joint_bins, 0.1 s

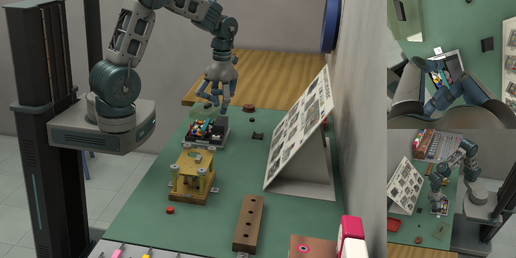R joints 57 -107 17 106 0 58 110, 392 143 104, 1 0 -100, 49 -87 0, 51, tips 0 -37 158, -23 0 98, 0 33 158, -21 0 124. Torso joints 535. Base. Camera 649 -1205 617, -23 89 -40, 97 26 2

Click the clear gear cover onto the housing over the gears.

133 120 134 118 127 133 107 80 128 128 128 128 128 128 128 128 128 128 128 128 128 128 128 128
